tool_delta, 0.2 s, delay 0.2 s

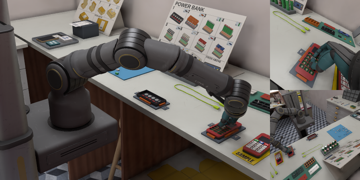R 287 617 1001, -35 91 21, 74 13 66, 0, tips 15 29 91, 16 46 92, 5 37 58. Base. Camera 640, 0 44 90, 100 0 0

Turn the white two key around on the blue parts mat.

R502503501498508498501t499504498i500497499m500500501 B500500500
